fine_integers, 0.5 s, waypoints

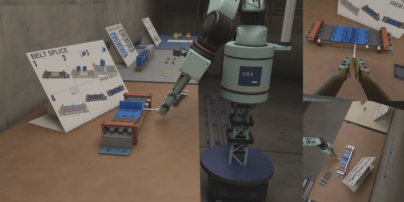R 861 -428 60, 0 -51 -86, -100 1 -1, 9. Base. Camera 1860 -327 433, -94 -14 -32, -15 99 0
86142,-42790,6027,19069,-19351,5280,851,0,0,0

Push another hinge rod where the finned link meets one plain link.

86149,-46368,5988,19063,-19336,5350,0,14,4,-1
